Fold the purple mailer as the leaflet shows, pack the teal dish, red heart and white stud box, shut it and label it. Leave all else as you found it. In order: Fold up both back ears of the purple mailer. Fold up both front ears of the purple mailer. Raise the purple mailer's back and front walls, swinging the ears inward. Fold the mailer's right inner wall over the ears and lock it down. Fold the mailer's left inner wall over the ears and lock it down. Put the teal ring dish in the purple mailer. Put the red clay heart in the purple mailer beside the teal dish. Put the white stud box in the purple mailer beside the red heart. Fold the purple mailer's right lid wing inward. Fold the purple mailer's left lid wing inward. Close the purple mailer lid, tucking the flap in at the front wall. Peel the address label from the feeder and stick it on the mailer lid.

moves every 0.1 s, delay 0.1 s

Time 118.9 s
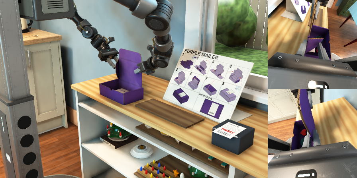C520 R501627658442550564574500567008e523543571 L476627682555554436424499435037e393544734

L511500494500500500489
L509500497
L506500498
L503500499499500500497
hold
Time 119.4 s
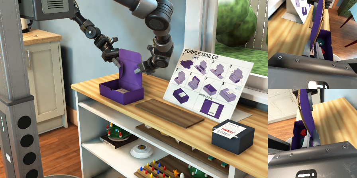C520 R501627658442550564574500567008e524543571 L481627680555554436425500434014e396545732

L500500499
L500500499500500500494
L500500499500500500494
hold
hold
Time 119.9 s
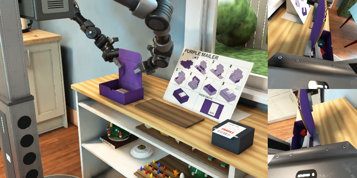C520 R501627658442550564574500567008e523543571 L481627680555553436424499435008e397545732

R500500502500502500510
R500500502500502500508
hold
hold
R500500498500501500514
R500500493
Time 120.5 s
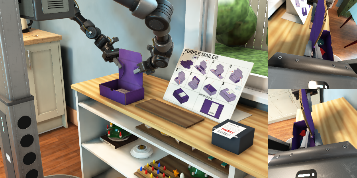C520 R500627658442550565575500566016e523543571 L482627680555553436425499434008e397545732

R501500488500500500530
R504500484
R507500482500500500512
R511500481
R518496479500500500486
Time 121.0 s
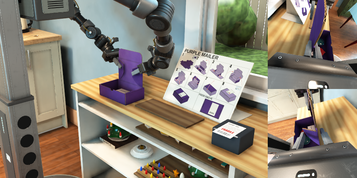C520 R502627653443550565575500566054e524542566 L482627680555553436425499434008e397545732

R527490475
R533479482498500498463
R532469499495500495500e515464502
R523461519492500492472e516456515
R512460532489500490500e513455523
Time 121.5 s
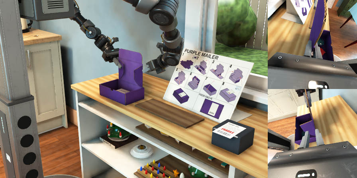C520 R514621644444553564575500566017e528533560 L482627679555553436425499434008e397545732

R497464537489500490500e508462527
R482472539490499492500
R470480538492499493500
R462486538494500494500
R458491536496500495500
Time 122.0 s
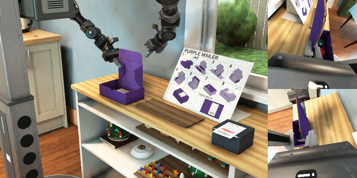C520 R512605661453570553575500566000e532517574 L482627680555553436425499434008e397545732

R455495536497500497500e492497538
R454498534497500498500e489499540 Le502498500
R454499534498500498500e487500539
R462499527e488502531
R478500514499500499500e493502516
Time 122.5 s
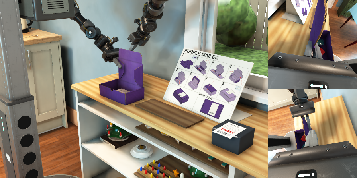C520 R491603679457576549575500566000e528515592 L481627680555553436425499434008e397544732

hold
hold
hold
hold
hold
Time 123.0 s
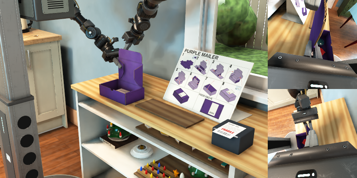C520 R486603683458577548575500566000e526516597 L482627680555553436425499434008e397544732

R490501488500498500500 L497501498504500496500
R479503475500496500500 L494501495509500492500
R470509466502497499500 L491502492513500488500
R467517465503498497500e503515483 L490503491514500486500
R468527466504499496500e500522485 L490504491515500485500
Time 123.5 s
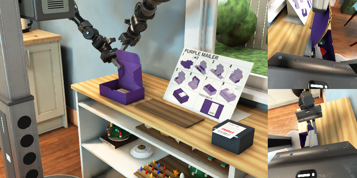C520 R479603676456576548573499568000e528518592 L480628678560554441425512435008e395545733

R472534470504500495500 L492505493514499485500
R473541471505500494500 L493505494514499485500
R474543472506500493500 L493506494514499486500
R479542477506500492500 L493507494514499486500e483522492
R485540483506500492500 L494506494514499485500
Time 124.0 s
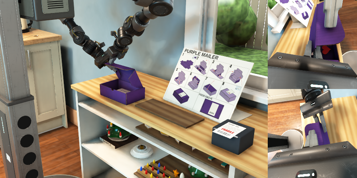C520 R465618663463575555572486568000e526532584 L475630673573550453432546443008e388551732

R492537491506500492500 L493506493514499485500
R496536495506499493500e486530493 L494506494514499485500
R499532498506500493500e487526496 L495507494512500486500
R501527500506500494500 L495508493511500486500
R501522500504500495500 L494508493510501488500
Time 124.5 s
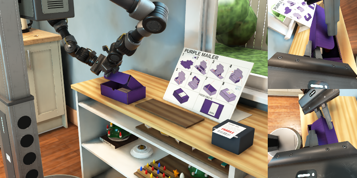C520 R461634658472573563569470566000e520547579 L472635671585540465448574457008e382562726

R500517499504500495500 L494508493510501489500
R499514499504501495500 L495508494509501490500
R499513499503501496500 L495509494509500490500
R499511499502501497500 L495509495508501491500e489519480
R498509499 L495510495508501491500
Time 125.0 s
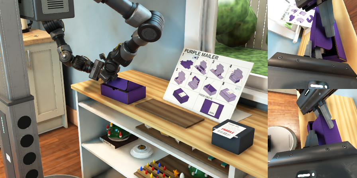C520 R460642657477570567567461563000e515555577 L470638669592528471464589471008e379571718

R498506499 L496510496508501492500
R498503498500499500500e498506493 L496510496507500494500
R501493495499496502500e505496489 L496507496505497497500
R504483491496493504500e514483491 L496504496502494499500
R506476488495491505500e519473496 L496502498500492500500
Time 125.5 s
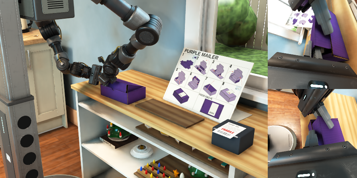C520 R459644656476571567566461565000e514558575 L469641668595519475476595482008e375579709

R507477489494492505500e519471501 L497502499500491500500
R513484495490499502500 L497502499500491500500
R519491502486507500500 L497501498500491501500
R523494506484511498500 L498501499499490501500
R524496506485512498500 L498501498499490500500
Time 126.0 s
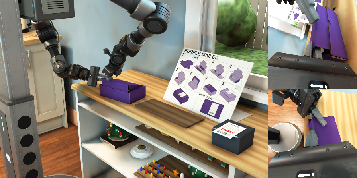C520 R464635652469577556564474572000e522545576 L467642667598519489479596480008e372582704

R519497505490508498500 L498501498500487500500
R514500504 L497501497500484500500
R512507504 L497500496500481500500
R513513505 L498500496500482500506
R510511505 L499499498500488500500
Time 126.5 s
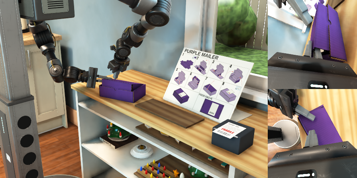C520 R473635654476585547572483568000e523540582 L466642667597519512484596475008e370588693

L500498501499494500513
L500497501
L498498501
L488498504e494498508
L476498507e484498514
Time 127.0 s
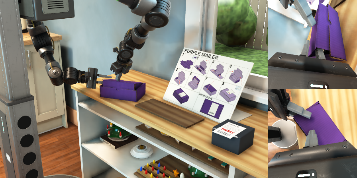C520 R475637656476585547572483568000e523541582 L466641666595520523487595473021e370590687

L462498512e467499516
R500502499 L453497514e457498517
R499508498 L450490517e450494520
R499515496 L456484517e457491523
R499519496 L473486513e472492517
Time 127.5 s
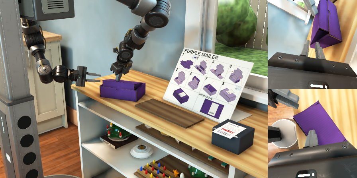C520 R475638655476585547572483568000e522541582 L448640672595520522487595473021e355589695

R499519496499500500500 L489493505
R500516498
R500512499e496505504
R500507500e498502503
Re499500502
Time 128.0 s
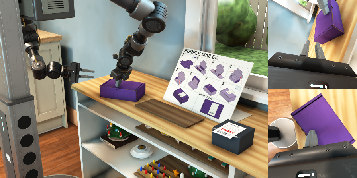C520 R475646654476585547572483568000e520546582 L442636676595519523487595473021e347587700

R500501500
hold
hold
R509484491501504494500 L504498502496502502500
R519468480502508488500 L506496504492503504500
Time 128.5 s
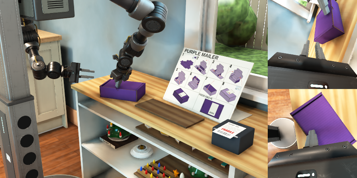C520 R475647654476585547572483568000e520546583 L442636675595519523487595473021e348587699

R528463467503511485500e519478462 L508494507490503506500
R531473459503511485512e514485455 L508494505489503506497
R534481452503510486500e509490448 L508494505489503506500
R534486450503510486500e504495441 L508494505489503506496
R533491449502510487500e495504432 L508494505489503506500
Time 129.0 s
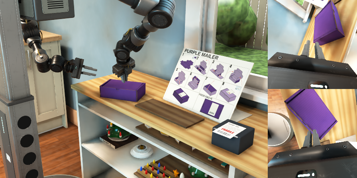C520 R487634638503586551575465555012e526539565 L445634678594531514477588459018e348581710

R533494449502509487500e489506431 L508494505489504506500
R534495448502509487500e486504436 L507494505489504506500
R534496448503509487500e485501445 L507494505489504506497
R534497448502509487500 L507495505488503507500
R534497448502509487500 L508494505488503507487
